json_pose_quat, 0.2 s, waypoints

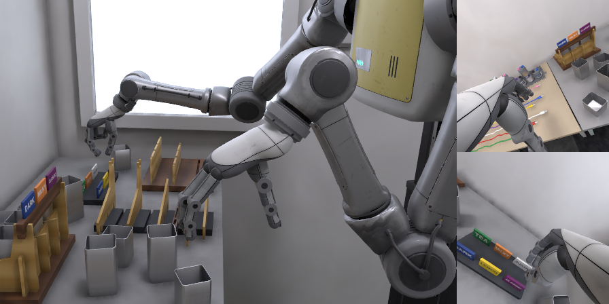R 639 -637 98, 0 1 -100, 98 -21 -1, 14, tips 16 36 134, 25 65 136, 7 65 136, -11 43 71. L 445 199 261, 0 0 -100, -100 0 0, 104, tips 9 10 133, 25 -112 135, 6 -113 135, -11 -113 131. Base. Camera 599 777 560, -23 -92 -31, -97 23 4
{"right": {"position": [0.639, -0.637, 0.098], "rotation": [0.006, -0.777, -0.630, -0.003], "gripper": 0.014, "thumb": [0.016, 0.036, 0.134], "index": [0.025, 0.065, 0.136], "middle": [0.007, 0.065, 0.136], "ring": [-0.011, 0.043, 0.071]}, "left": {"position": [0.445, 0.199, 0.261], "rotation": [0.000, -0.707, 0.707, 0.001], "gripper": 0.104, "thumb": [0.009, 0.010, 0.133], "index": [0.025, -0.112, 0.135], "middle": [0.006, -0.113, 0.135], "ring": [-0.011, -0.113, 0.131]}, "base": [0.000, 0.000, 0.000]}

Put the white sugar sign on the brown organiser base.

{"right": {"position": [0.666, -0.638, 0.081], "rotation": [0.003, -0.780, -0.626, 0.000], "ring": [-0.011, 0.044, 0.071]}, "left": {"position": [0.444, 0.200, 0.261]}}
